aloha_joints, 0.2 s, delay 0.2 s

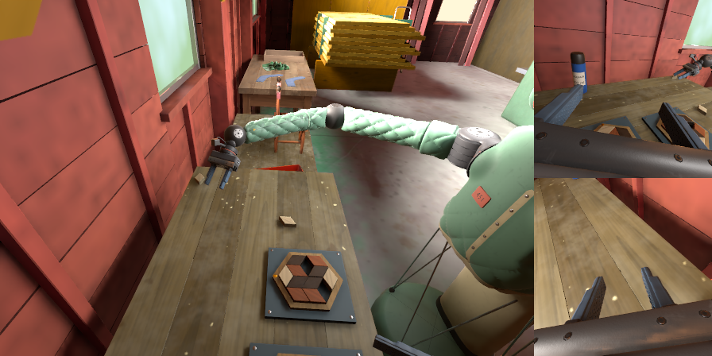R joints 86 44 -85 74 -55 49 -50, 1017 -219 66, 34 73 -59, 91 -42 0, 53. L joints 4 69 16 126 -99 34 -6, 699 444 239, 85 -51 -11, -52 -84 -12, 110. Torso joints 516. Base. Camera 857 552 657, -4 -81 -59, -100 3 3
[0.069, 1.204, 0.283, 2.198, -1.719, 0.598, -0.098, 1.00, 1.501, 0.761, -1.490, 1.283, -0.965, 0.859, -0.866, 0.48, 0.516, 0.000, 0.000, 0.000]

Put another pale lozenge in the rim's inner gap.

[0.068, 1.203, 0.285, 2.198, -1.718, 0.598, -0.099, 1.00, 1.463, 0.685, -1.405, 0.966, -0.885, 1.053, -1.104, 0.48, 0.516, 0.000, 0.000, 0.000]
